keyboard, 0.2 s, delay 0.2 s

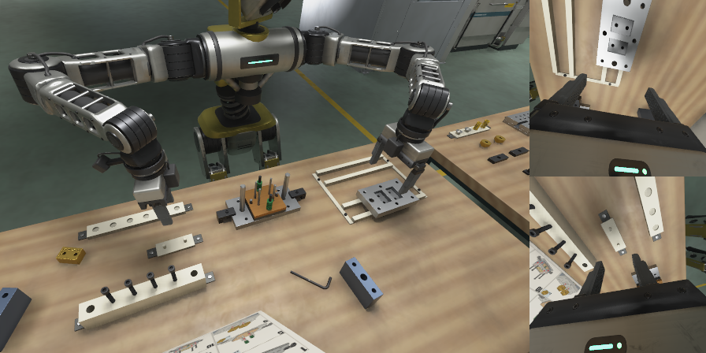R -174 484 375, 10 99 2, -19 0 98, 50. L 356 469 511, 0 100 0, 39 0 -92, 104. Base. Camera 627, 5 70 71, 100 -8 0

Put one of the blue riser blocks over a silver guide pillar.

R> a42 f4 s29 e15 l2
